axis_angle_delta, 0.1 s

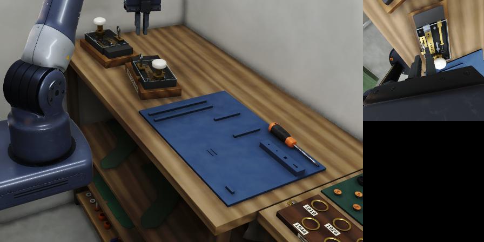R 488 325 191, -1 0 -100, 98 -19 -1, 13. Base. Camera -147 -972 755, 45 72 -53, 87 -50 7

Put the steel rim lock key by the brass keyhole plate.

done
